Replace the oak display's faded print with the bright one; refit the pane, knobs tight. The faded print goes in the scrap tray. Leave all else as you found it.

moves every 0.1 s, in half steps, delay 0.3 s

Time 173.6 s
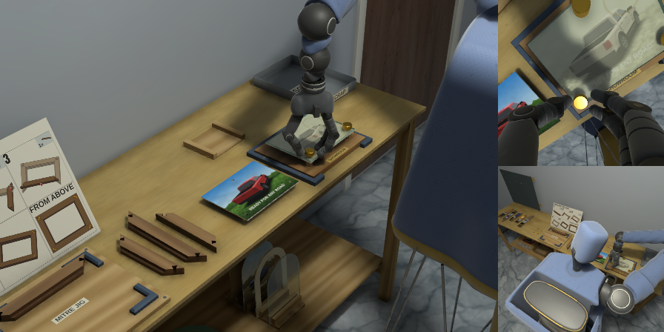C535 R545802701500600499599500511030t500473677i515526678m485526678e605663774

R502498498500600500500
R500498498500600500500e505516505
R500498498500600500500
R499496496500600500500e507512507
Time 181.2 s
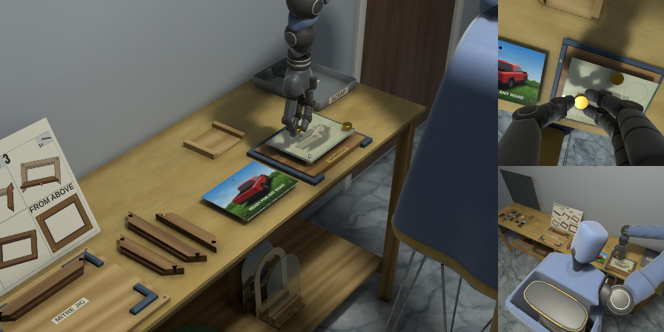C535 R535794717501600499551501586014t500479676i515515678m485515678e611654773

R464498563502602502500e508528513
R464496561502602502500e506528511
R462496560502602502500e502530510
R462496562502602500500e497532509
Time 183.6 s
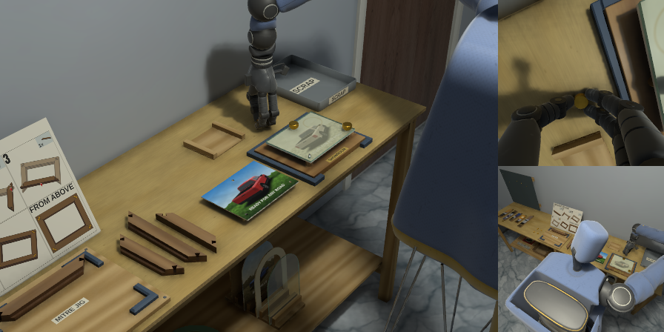C535 R512815757500600499544500410017t500477676i515517678m485516678e609683780

R499418496500518500500t500492500e514462500
R503404495500532502500m500510500e518456499
R512412488503554508500e540468509
R523434480505572515500e558488518
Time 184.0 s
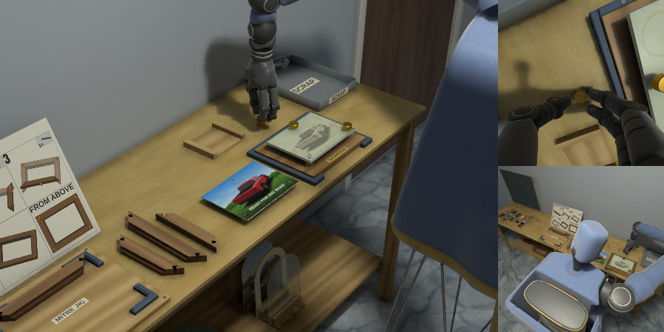C535 R512807757499600500542500409033t500469677i515525678m485525678e610680780

R530460474506580521500e563506521
R532474472504582524500e558512520
R531484468500582522500e543516515
R529488468495582519500
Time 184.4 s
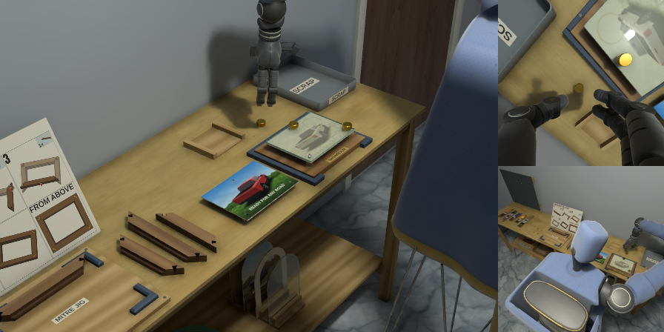C535 R515791755492600504501504400042t500467677i515532678m485531678e619673781

R529490470493582517500
R531494470488582514500e519516507
R531498470486584511500e513512506
R531502470481586505500e505516503
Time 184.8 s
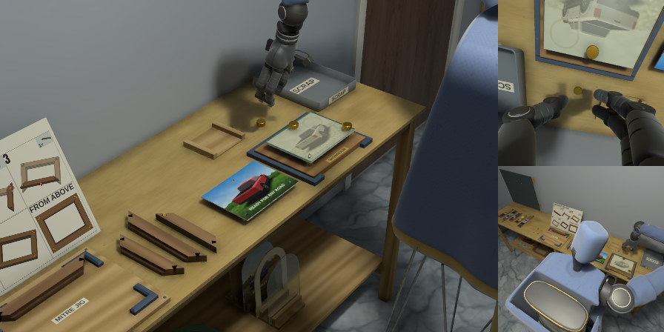C535 R521788749482598512444500417042t500467677i515532678m485531678e629675785

R531506470478588500500e496518501
R529510470477590494500e480488491
R527514471478592488500e471450483
R524514473481580487500e470444481
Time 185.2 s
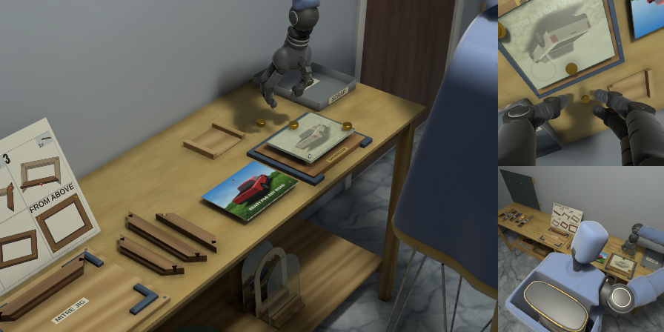C535 R527788744482598513410489458042t500467677i515532678m485531678e631677786

R520516478485562486500e477462486
R514516487490540492500e489488494
R509516494493522495500
R504512497496510499500
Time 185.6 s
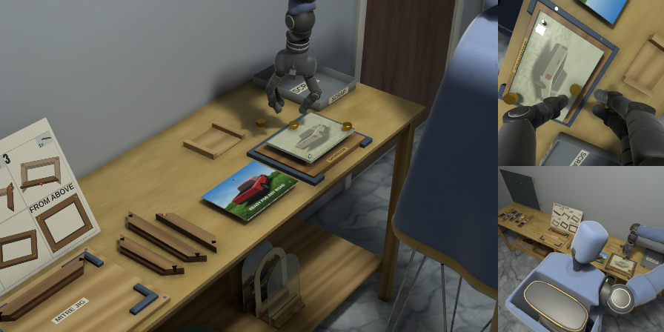C535 R534792738496600504404495526042t500467677i515532678m485531678e626670783

R501508496
hold
R499500496
hold
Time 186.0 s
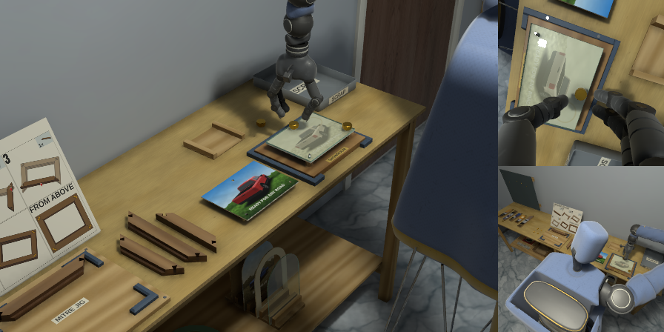C535 R535795737500600500409500541042t500467677i515532678m485531678e625669782

hold
hold
R502504498500506498500
R499512496500512498500
R499520496500514500500
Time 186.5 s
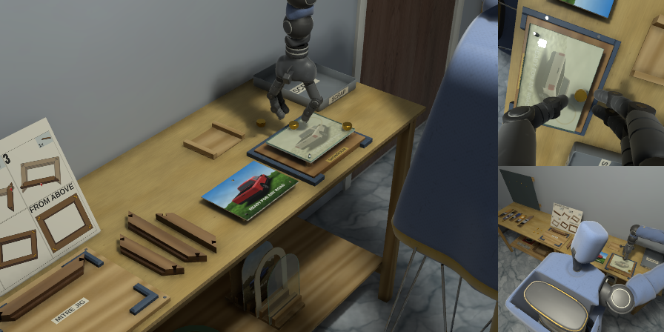C535 R535796737500600500409500541042t500467677i515532678m485531678e624670782

R500522498502512502500
R500522498502508500500
R500518498500504500500
hold
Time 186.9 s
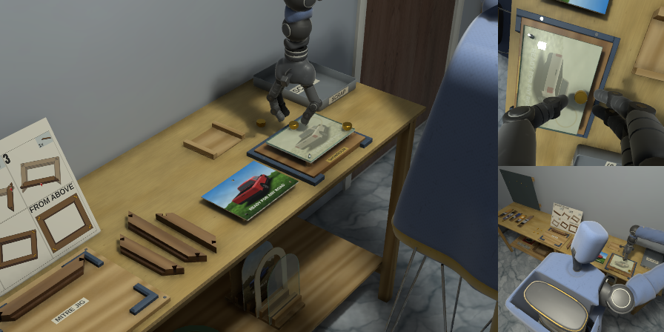C535 R535799737500600500412500547042t500467677i515532678m485531678e623672783

R502500498
hold
hold
R500498498t500504500i500495500m500495500
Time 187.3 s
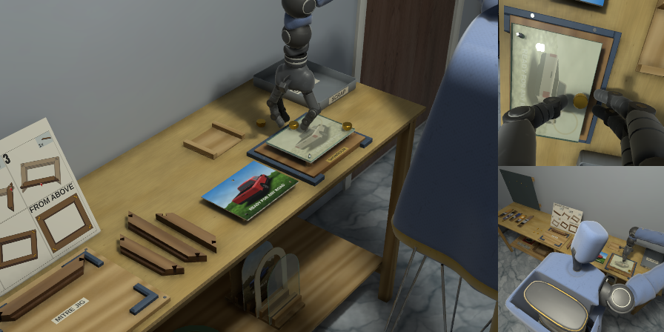C535 R535803737500600500414500550042t500467677i515532678m485531678e623675783

Rt500505500i500494500m500494500
R500498498500498500500t500505500
Rt500505500i500494500m500494500
Rt500505500i500494500m500494500
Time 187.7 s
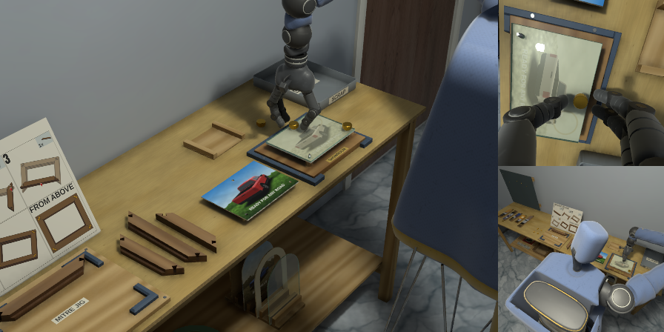C535 R535803737500600500414500550039t500468677i515530678m485529678e623675783

R502498498500498500500t500505500i500494500m500494500
Rt500505500i500494500m500494500
R502496498502498500500t500499500i500494500m500494500
R500496498502498500500t500499500i500499500m500494500
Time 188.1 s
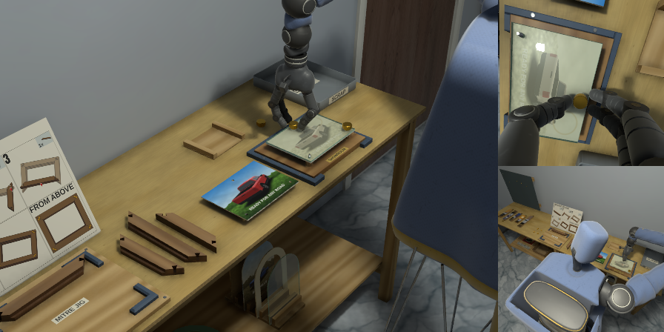C535 R535803737500600500413500549025t500475677i515523678m485522678e623675783

R499498496500498500500i500499499m500494500
R500498498500498500500m500494500
R502498498500498500500t500504499i500496499m500497499
R501498496500498500500t500509497i500492498m500494497
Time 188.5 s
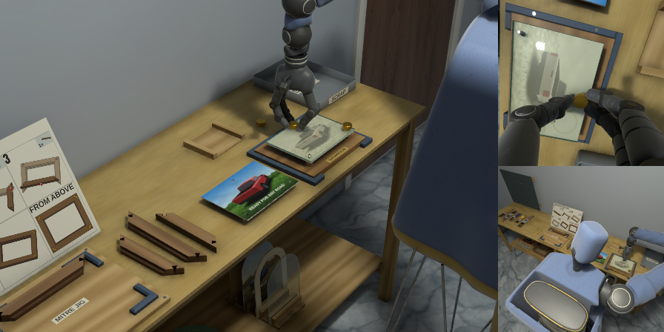C535 R535803737500600501412500548020t500475677i515518679m485516679e622675783

R501498496500498500500t500510497i500491498e500498500
R499498496500498500500m500492496
R499496496500492500500t500510497i500493498m500491497
R500496498500458500500t500512496i500492497m500490496
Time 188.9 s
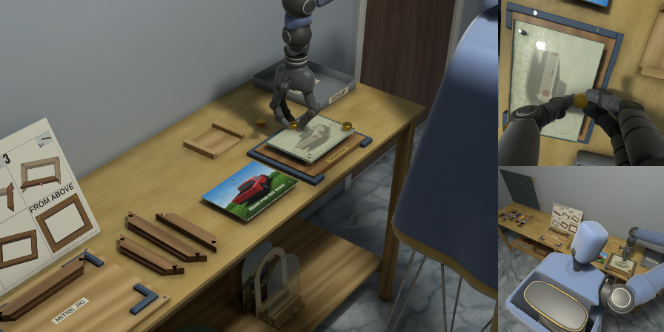C535 R535803737500600500412500547016t500477676i515516678m485514679e623675783

R500496498500422500500t500514495i500490496m500488495e497488496
R499496496500404500500t500513495m500489495
R499496496500400500500t500515494i500489496m500488495e497480494
R500496498500400500500t500517493i500488495m500486494
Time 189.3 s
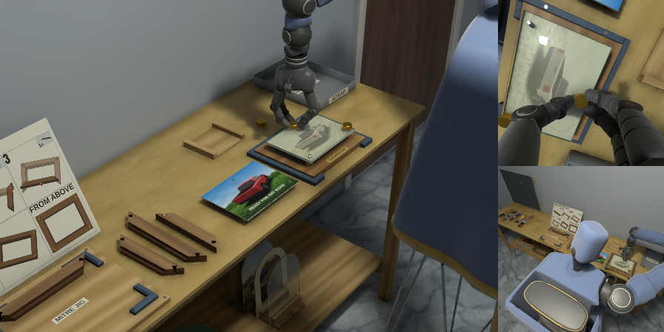C535 R535803737500600500404500528014t500478676i515515678m485514678e622674783

R500496498502400500500t500518493i500487495
R500496498502400500500e493482493
R500496498500400500500
R500496498500398500500e495480493
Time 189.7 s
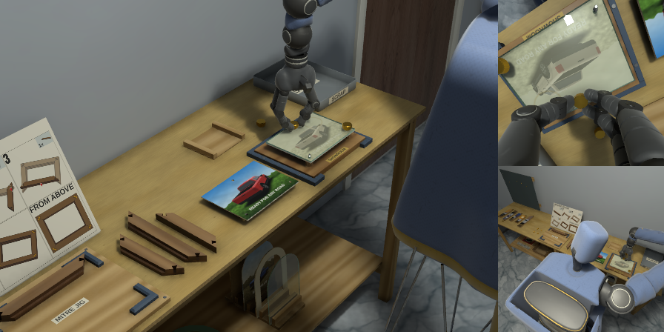C535 R535803737500600500410500457013t500478676i515515677m485513678e621669781

R500496498500400500500
R500496498502400500500e492480491
R500496498502400500500
R500496498500400500500e494476491
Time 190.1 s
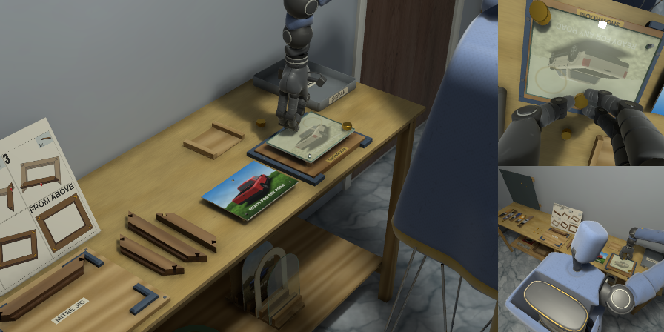C535 R535803737499600500461500408013t500478676i515515678m485513678e620665780

R500496498500400500500
R500496498502400500500
R500494500502400500500i500486494e492482491
R500496500500400500500
